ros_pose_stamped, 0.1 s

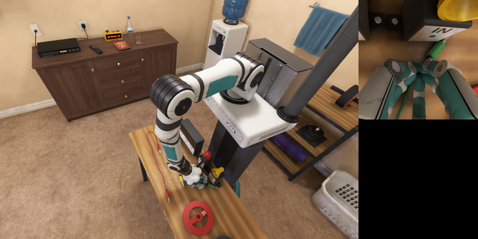R 232 153 18, -53 29 -80, 68 71 -19, 8, tips 0 -12 147, 12 -4 148, 8 10 147, -5 10 147, -10 -4 147. Base. Camera 555 425 931, -32 -60 -73, -91 41 6
pose: {position: {x: 0.2322, y: 0.1526, z: 0.0184}, orientation: {x: -0.381, y: -0.868, z: -0.030, w: 0.317}}
gripper: {position: 0.0077}
thumb: {thumb_x: 0.0000, thumb_y: -0.0116, thumb_z: 0.1469}
index: {index_x: 0.0116, index_y: -0.0037, index_z: 0.1476}
middle: {middle_x: 0.0079, middle_y: 0.0098, middle_z: 0.1474}
ring: {ring_x: -0.0052, ring_y: 0.0100, ring_z: 0.1471}
little: {little_x: -0.0101, little_y: -0.0041, little_z: 0.1471}
base: {forward: 0.0000, left: 0.0000, turn_left: 0.000}

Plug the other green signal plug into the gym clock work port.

pose: {position: {x: 0.2493, y: 0.1371, z: 0.0177}, orientation: {x: -0.381, y: -0.868, z: -0.030, w: 0.316}}
gripper: {position: 0.0000}
thumb: {thumb_x: 0.0000, thumb_y: -0.0102, thumb_z: 0.1461}
index: {index_x: 0.0099, index_y: -0.0028, index_z: 0.1461}
middle: {middle_x: 0.0057, middle_y: 0.0080, middle_z: 0.1462}
ring: {ring_x: -0.0062, ring_y: 0.0059, ring_z: 0.1461}
little: {little_x: -0.0083, little_y: -0.0017, little_z: 0.1462}
base: {forward: -0.0001, left: -0.0001, turn_left: 0.000}
